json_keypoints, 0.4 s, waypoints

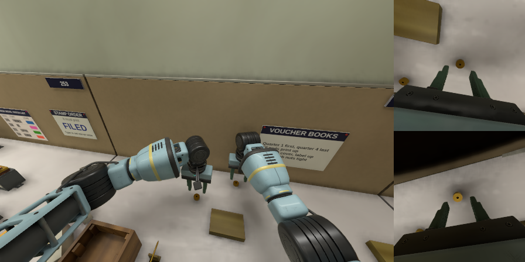R 643 -85 835, 0 0 -100, -1 -100 0, 50. L 538 89 850, 0 0 -100, 0 100 0, 50. Base. Head 12 31. Camera 202 19 1335, 84 18 -52, 21 -98 0
{"right": {"points": [643.9, -84.7, 955.3, 643.5, -49.3, 835.3, 643.1, -119.7, 835.2]}, "left": {"points": [537.8, 89.8, 970.4, 538.1, 124.2, 850.3, 538.0, 54.4, 850.6]}, "base": [0.0, 0.0, 0.000], "head": [0.210, 0.542]}

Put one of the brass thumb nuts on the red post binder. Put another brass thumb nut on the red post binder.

{"right": {"points": [644.3, -84.0, 944.0, 644.3, -48.6, 824.1, 643.9, -119.0, 823.9]}, "left": {"points": [538.2, 93.2, 941.9, 538.2, 127.5, 821.8, 538.7, 57.7, 822.1]}, "base": [-0.1, -0.2, 0.000], "head": [0.212, 0.539]}
